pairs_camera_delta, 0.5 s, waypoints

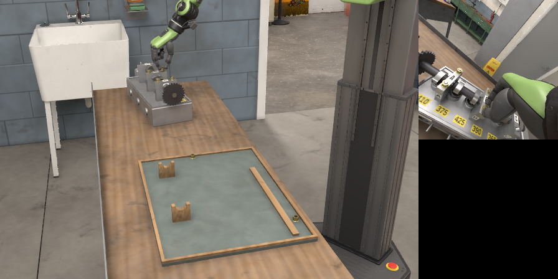R -173 -275 1846, 0 89 45, -94 16 -31, 1, tips 15 37 124, 16 60 125, 7 45 70, -11 42 62. Base. Camera 1562, -1 -90 -43

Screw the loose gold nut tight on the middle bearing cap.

position x=+0 y=+0 z=+0 grip=+4 thumb thumb_x=-10 thumb_y=-2 thumb_z=+0 index index_x=+10 index_y=+1 index_z=+0 middle middle_x=+0 middle_y=+0 middle_z=-1 ring ring_x=+0 ring_y=+0 ring_z=+0
